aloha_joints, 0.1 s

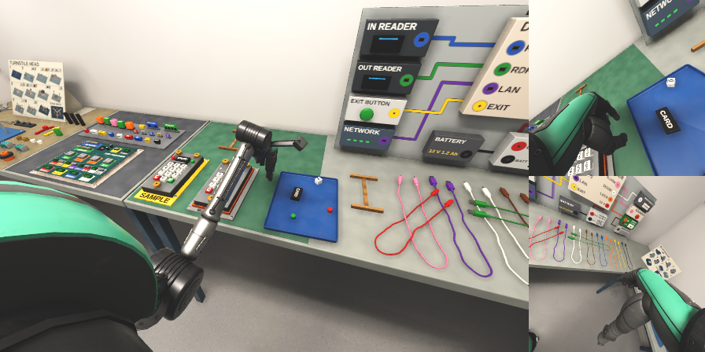R joints 118 106 -67 134 -89 103 -137, 289 -398 363, -1 1 -100, 94 -34 -1, 96, tips 15 -12 123, 21 106 124, 4 106 125, -13 107 122, -28 104 102. L joints 23 15 3 104 3 -87 20, 547 325 77, 4 -1 -100, -92 -38 -3, 16, tips 15 -25 124, 15 -69 126, 7 -44 74, -10 -40 66, -21 -39 60. Torso joints 321. Base. Camera 97 47 505, 64 43 -64, 54 -84 -3
[0.403, 0.269, 0.044, 1.816, 0.045, -1.527, 0.355, 0.16, 0.015, -0.025, 0.124, 0.015, -0.069, 0.126, 0.007, -0.044, 0.074, -0.010, -0.040, 0.066, -0.021, -0.039, 0.060, 2.058, 1.854, -1.171, 2.334, -1.552, 1.798, -2.389, 1.00, 0.015, -0.012, 0.123, 0.021, 0.106, 0.124, 0.004, 0.106, 0.125, -0.013, 0.107, 0.122, -0.028, 0.104, 0.102, 0.321, 0.000, 0.000, 0.000]

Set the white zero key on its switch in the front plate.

[0.488, 0.292, -0.003, 1.679, 0.268, -1.418, 0.098, 0.17, 0.015, -0.025, 0.124, 0.015, -0.068, 0.125, 0.007, -0.044, 0.074, -0.010, -0.040, 0.065, -0.021, -0.039, 0.059, 2.058, 1.853, -1.171, 2.333, -1.552, 1.798, -2.389, 1.00, 0.015, -0.012, 0.123, 0.021, 0.106, 0.124, 0.004, 0.106, 0.125, -0.013, 0.107, 0.122, -0.028, 0.104, 0.102, 0.321, 0.000, 0.000, 0.000]
